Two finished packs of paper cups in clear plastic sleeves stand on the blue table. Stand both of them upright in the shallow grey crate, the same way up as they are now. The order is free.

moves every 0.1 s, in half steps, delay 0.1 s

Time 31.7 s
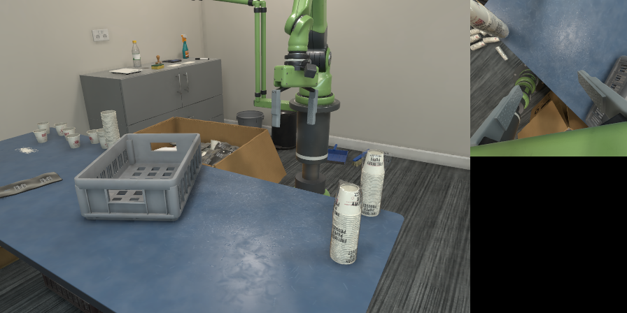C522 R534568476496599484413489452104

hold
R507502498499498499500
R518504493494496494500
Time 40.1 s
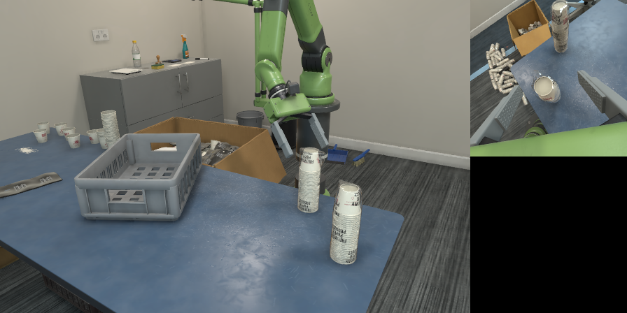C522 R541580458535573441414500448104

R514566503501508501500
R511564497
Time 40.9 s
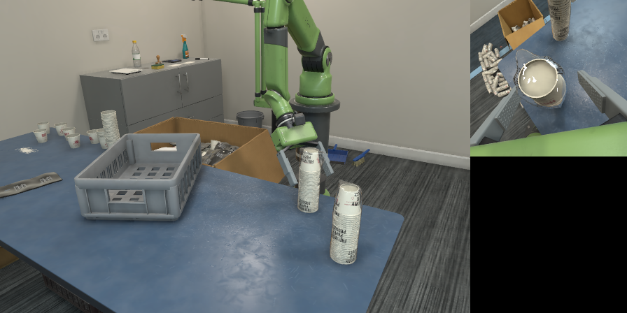C522 R544599456532573440412500453104

hold
hold
hold
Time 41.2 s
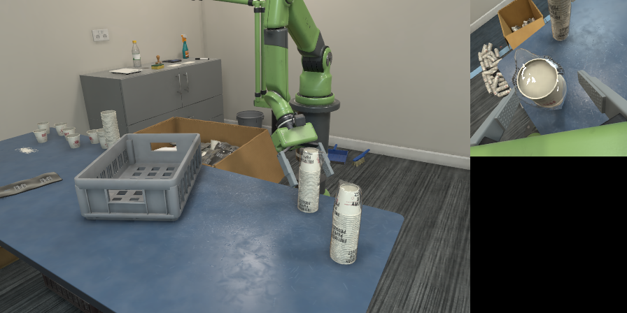C522 R544599456532573440412500453104

R500500500500500500460
R500500500500500500460
R500500500500500500460
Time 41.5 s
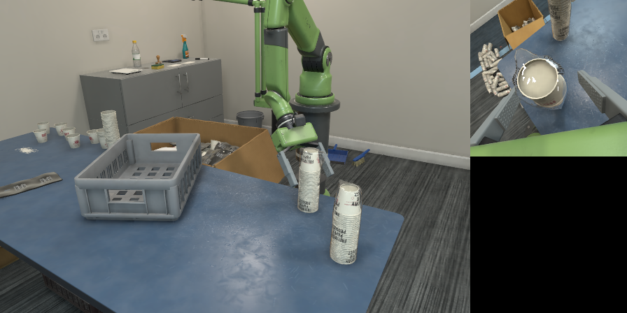C522 R544599456532573440412500453103

R500500500500500500460
R500500500500500500468
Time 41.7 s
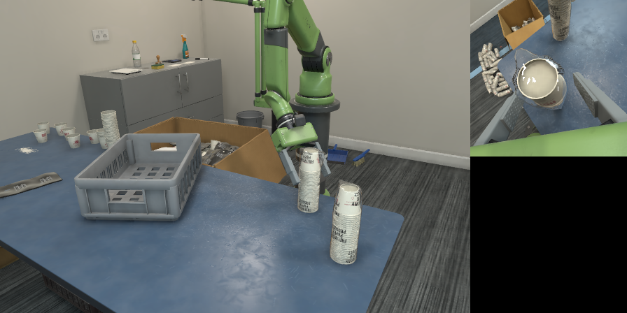C522 R544599456532573440412500453079

hold
hold
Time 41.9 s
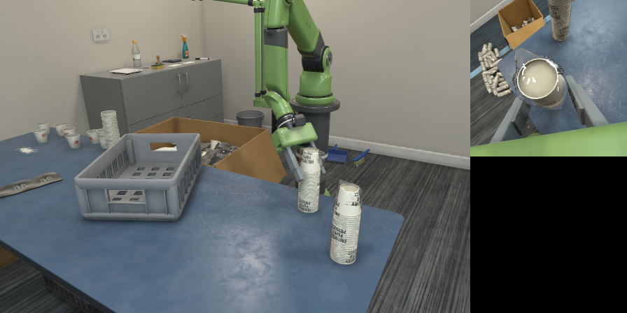C522 R544599456532573440412500453053

hold
R499496501
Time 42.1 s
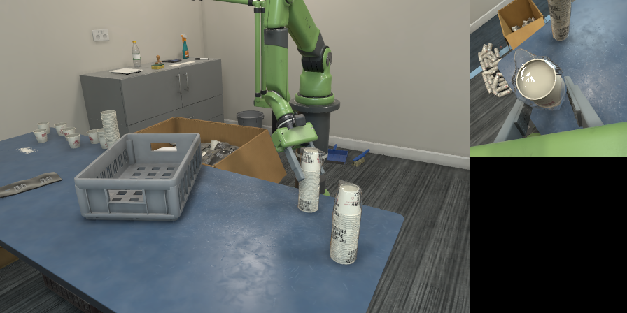C522 R544599456532573440412500453051

R496486501
R484474502
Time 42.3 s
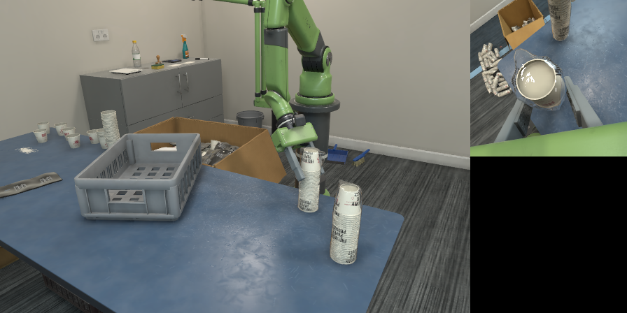C522 R544599456532573440412500453051

R465458505
R445446508500502500500
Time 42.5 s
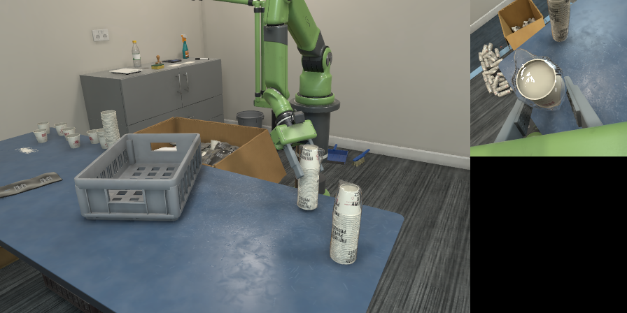C522 R543596456532573440412500453051

R429442509500512500500
R417442511500522500500
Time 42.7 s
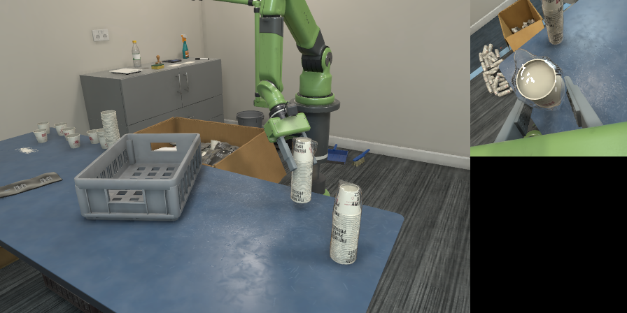C522 R538591457532573440412500453051

R411446511500526500500
R417452511500526500500
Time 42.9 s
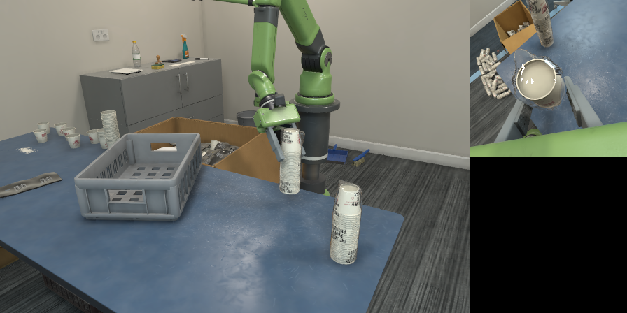C522 R529585458527573438408500460051

R438468509500520500500
R459480505500514500500
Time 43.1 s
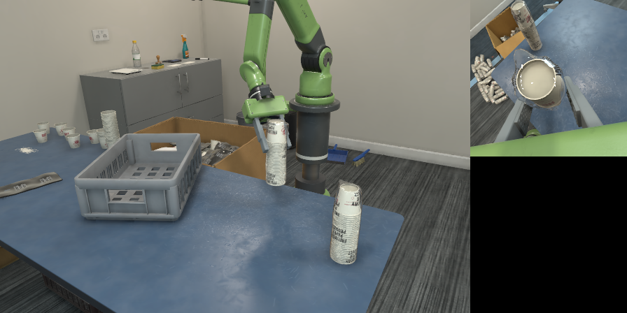C522 R521580460522573436405500468051

hold
hold
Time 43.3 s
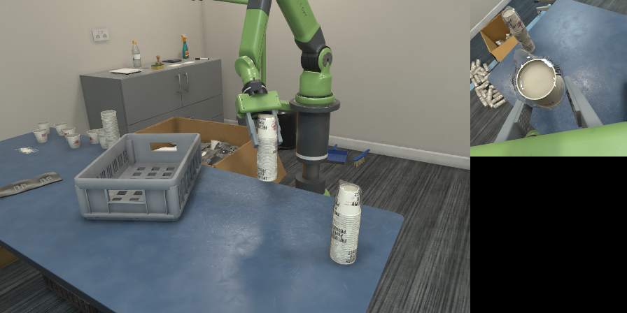C522 R516577460518573434404500474051

R500500500
hold
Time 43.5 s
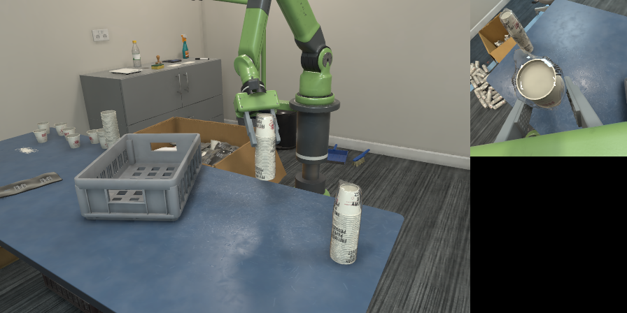C522 R515577460518573434403500474051

hold
R492492500500502500500
R477482503500506500500
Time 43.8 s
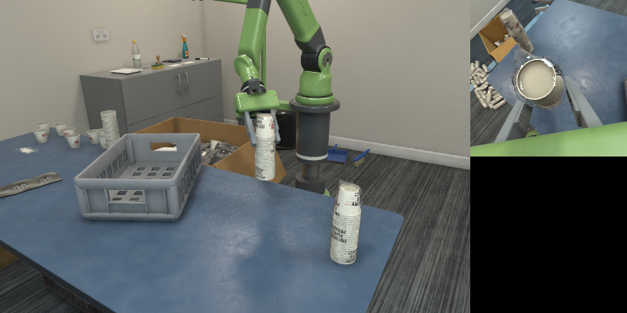C522 R515577460518573434403500474051

R449470506500514500500
R422462511500522500500
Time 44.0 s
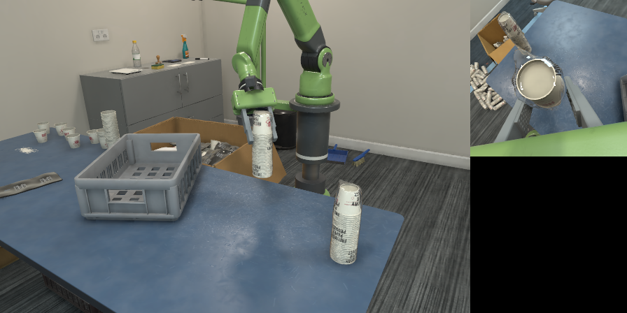C522 R512575461516573434403500477051

R404458513500528500500
R396460516500532503500
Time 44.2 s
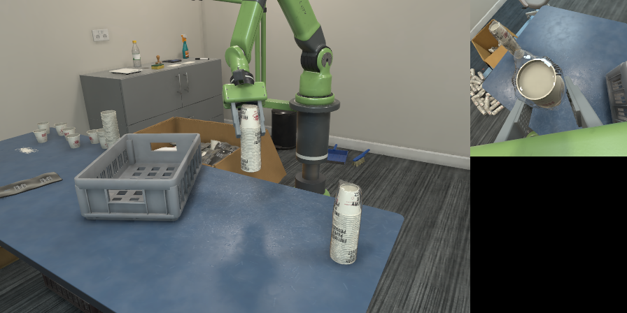C522 R503571462510573433401501485051

R389464517500536503500
R387468516500538500500
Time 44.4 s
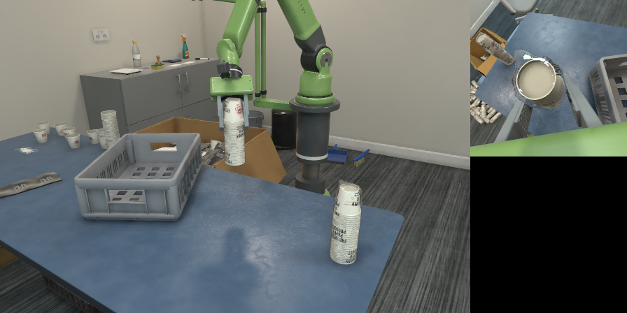C522 R492566464502573432400500497051

R387472516500538500500
R391476517500538500500
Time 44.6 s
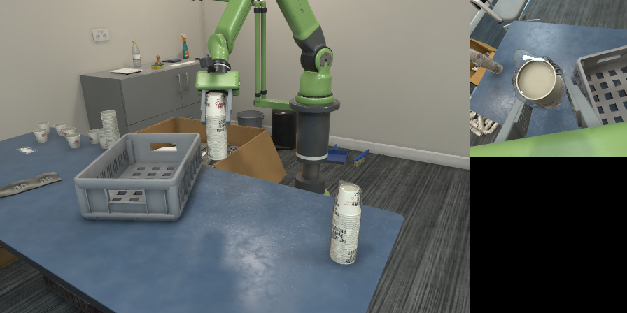C522 R481563465493573432401500511051

R391480517500538500500
R391484517500538500500
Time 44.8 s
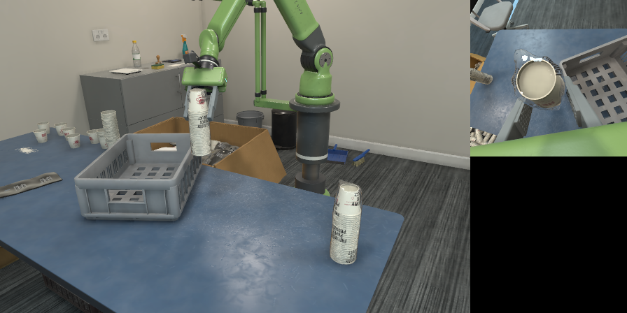C522 R470561467484573434403501524051

R387494519500540503500
R387508519500540503500
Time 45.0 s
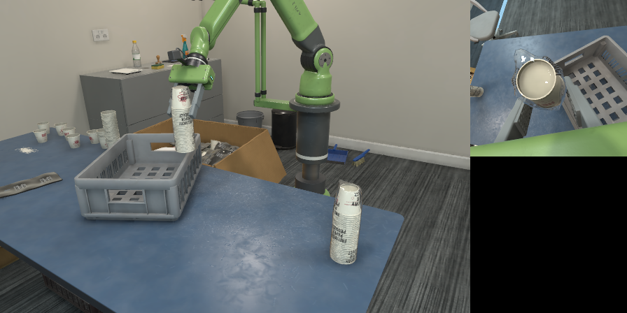C522 R458560469476574437407501536051

R394530517500538500500
R404554515500536500500
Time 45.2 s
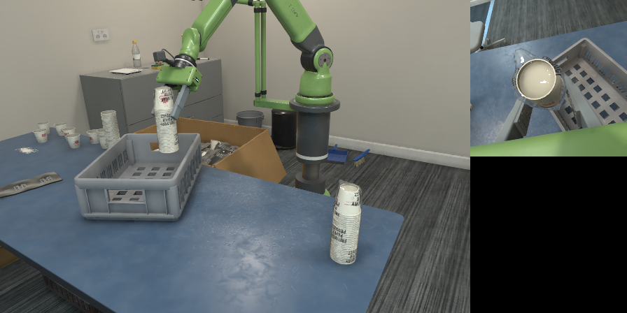C522 R446561471466573441413500549051

R428572511499532501500
R452582509499526501500
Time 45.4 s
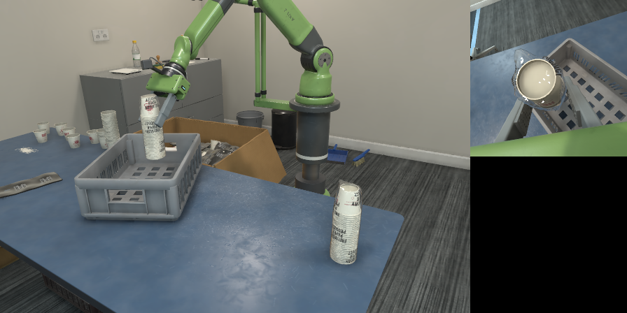C522 R437567472460573445420500559051

R472580506501522501500
R485572504503516500500
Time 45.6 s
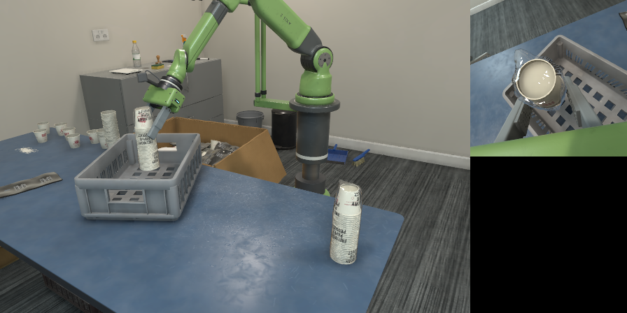C522 R433576473455573449425500566051

R493566502501510499500
R494564500
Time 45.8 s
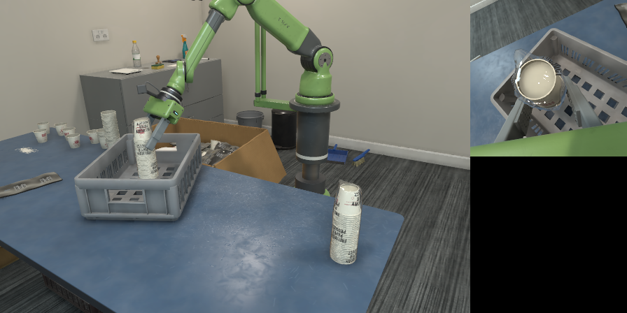C522 R431583473452573452429500570051

R497556500
R499548501
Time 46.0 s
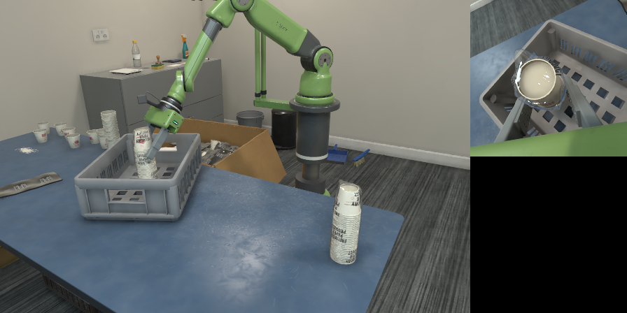C522 R431589473452574452429500571051

R499532501
R499522501
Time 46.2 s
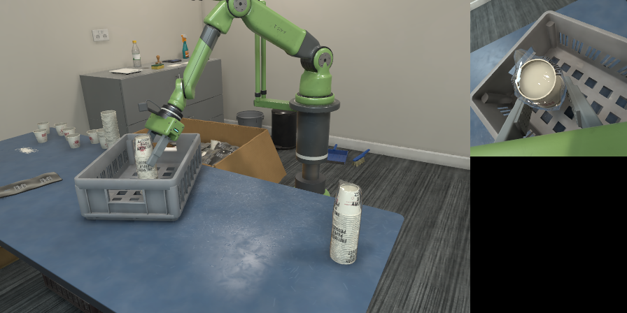C522 R431594473452574452429500571051

R500510500
hold
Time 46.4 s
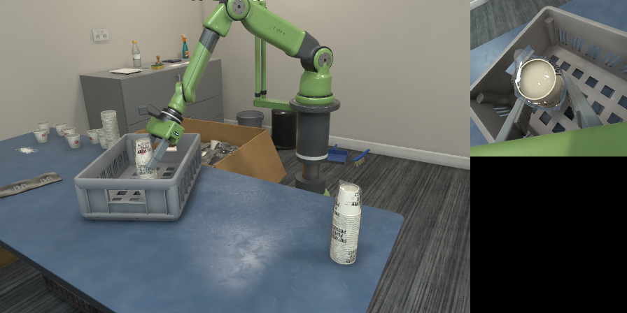C522 R431596474452574452429500571051

hold
R500500500500500500527
hold
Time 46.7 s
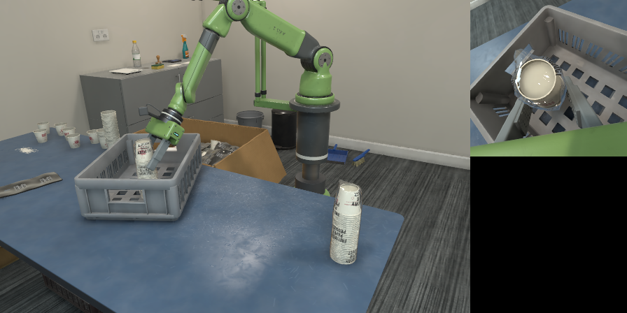C522 R431596473452573452429500571051

hold
hold
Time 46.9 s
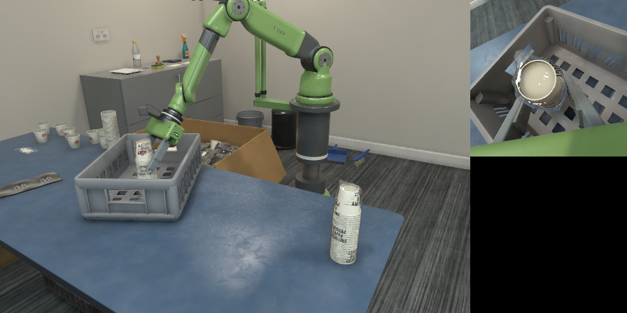C522 R431596473452573452429500571059

hold
hold
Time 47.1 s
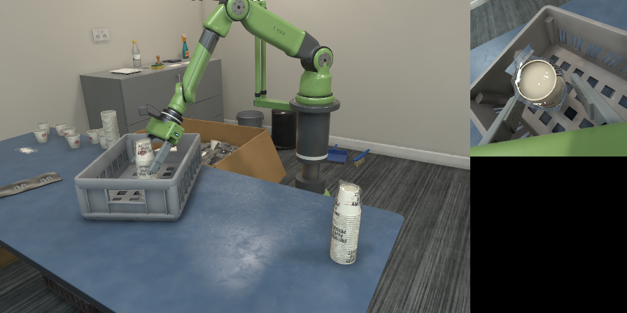C522 R431596473452573452429500571078

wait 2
R506490506
R514478514
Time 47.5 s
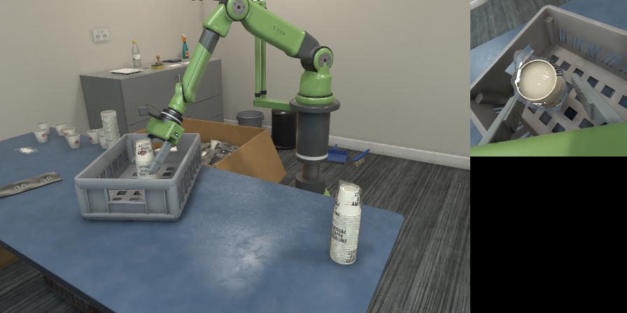C522 R431596474452573452429500571078

R526458525
R536440535
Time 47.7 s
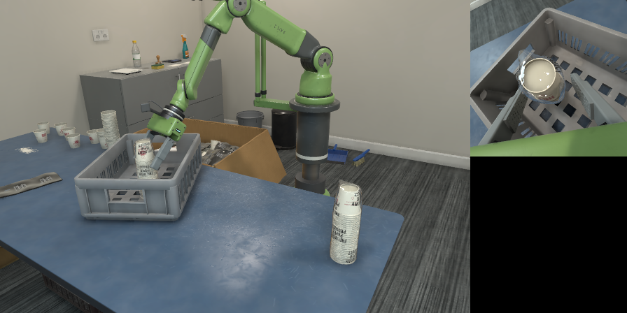C522 R433593475452573452429500571078

R543420542
R549412542500498500526
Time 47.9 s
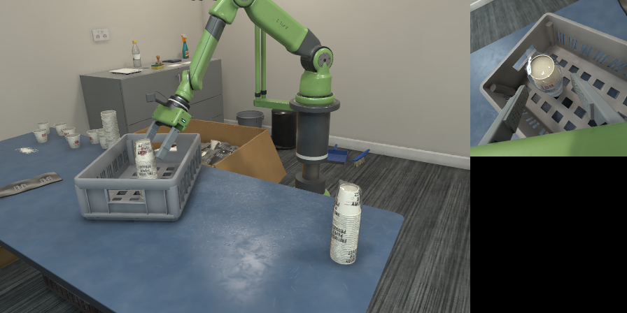C522 R437586479452573452429500571078

R568424519500494500500
R588446490500488500500
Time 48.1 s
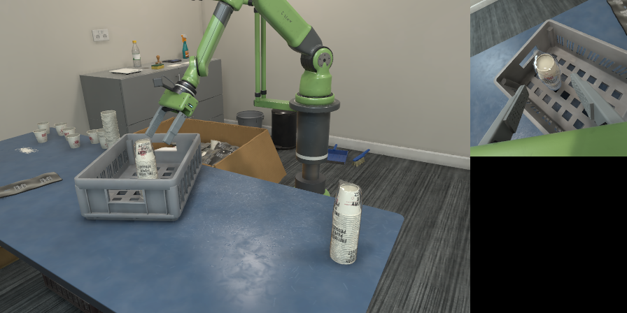C522 R442576483452573452429500570078

R600474460500482500500
R604494442499478499500
